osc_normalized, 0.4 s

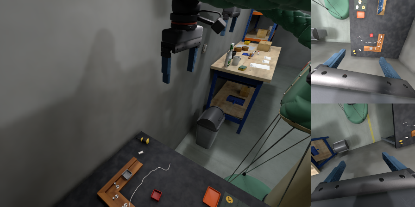R 542 37 617, 0 0 -100, 0 100 0, 110. L 449 618 597, 0 0 -100, 7 100 0, 101. Camera 218 977 789, 54 -60 -58, -74 -67 0

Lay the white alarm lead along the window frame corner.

[0.002, 0.003, -0.001, 0.000, 0.000, 0.000, -1.00, 0.137, -0.008, -0.174, 0.004, -0.006, -0.723, -0.63]
